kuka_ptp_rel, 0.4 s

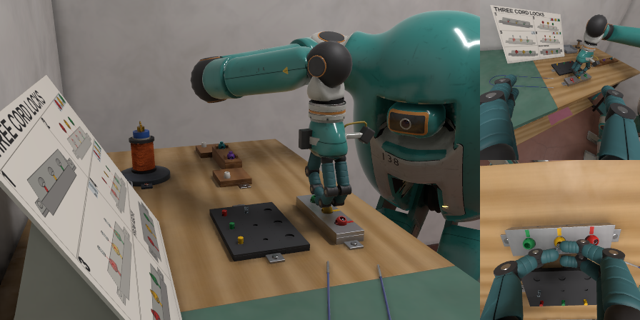R joints 105 45 -62 109 87 -100 32, 452 -41 36, -1 0 -100, 60 80 0, 1, tips 0 -10 129, 12 8 131, -12 7 130. L joints 42 52 38 117 -69 90 -112, 452 270 216, 36 -87 -33, -91 -41 8, 126, tips 0 75 145, 12 -74 147, -12 -74 147. Torso joints 354. Base. Camera 1120 312 338, -75 -60 -29, -62 78 -2

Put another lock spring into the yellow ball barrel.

R: PTP_REL {A1 -0.74, A2 0.09, A3 -0.32, A4 0.42, A5 -1.03, A6 0.75, A7 0.00}
R: GRIP(0.0)
